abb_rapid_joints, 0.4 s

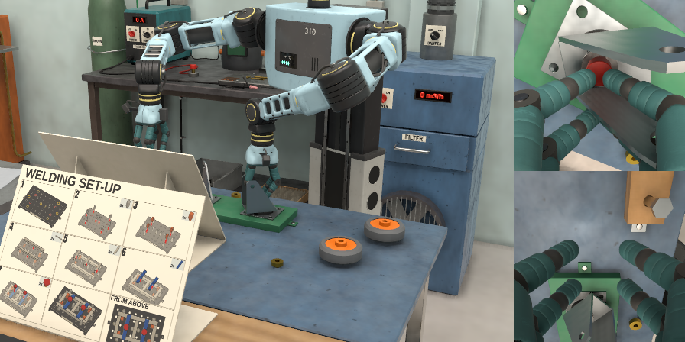R joints 60 73 -75 117 -104 82 24, 402 -300 938, 0 0 -100, -94 -35 0, 30, tips 19 -23 131, 19 23 131, -19 23 131, -19 -23 131. L joints 80 20 -114 118 -112 71 64, 294 26 869, 1 1 -100, 78 -63 0, 4, tips 19 10 130, 19 -10 130, -19 -6 131, -19 7 131. Torso joints 769. Base. Camera 1481 1164 1495, -68 -66 -33, -70 71 1
T_ROB_R: MoveAbsJ [60.0,72.5,-74.9,117.1,-104.2,81.9,24.0], vmax, fine, tool0;
T_ROB_R: g_MoveTo 30.2;
T_ROB_R: Set_thumb [18.6,-23.3,131.3];
T_ROB_R: Set_index [18.6,23.1,130.9];
T_ROB_R: Set_middle [-18.6,23.2,131.3];
T_ROB_R: Set_ring [-18.6,-23.5,131.1];
T_ROB_L: MoveAbsJ [80.4,20.2,-114.4,117.6,-112.3,71.1,64.3], vmax, fine, tool0;
T_ROB_L: g_MoveTo 4.4;
T_ROB_L: Set_thumb [18.7,10.2,130.3];
T_ROB_L: Set_index [18.6,-10.4,130.3];
T_ROB_L: Set_middle [-18.6,-6.1,131.0];
T_ROB_L: Set_ring [-18.6,6.9,131.2];
Set_torso [768.6];
Set_base [0.0,0.0,0.0];

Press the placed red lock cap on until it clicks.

T_ROB_R: MoveAbsJ [60.1,69.9,-75.0,115.0,-104.3,82.3,24.3], vmax, fine, tool0;
T_ROB_R: g_MoveTo 30.5;
T_ROB_R: Set_thumb [18.6,-23.5,131.4];
T_ROB_R: Set_index [18.6,23.5,131.0];
T_ROB_R: Set_middle [-18.6,23.1,131.2];
T_ROB_R: Set_ring [-18.6,-23.8,131.2];
T_ROB_L: MoveAbsJ [79.8,20.5,-114.6,116.9,-112.4,70.0,63.5], vmax, fine, tool0;
T_ROB_L: g_MoveTo 0.0;
T_ROB_L: Set_thumb [18.7,6.1,129.2];
T_ROB_L: Set_index [18.6,-2.4,127.3];
T_ROB_L: Set_middle [-18.6,-2.3,127.6];
T_ROB_L: Set_ring [-18.6,2.9,127.9];
Set_torso [767.4];
Set_base [-0.1,-0.1,0.0];
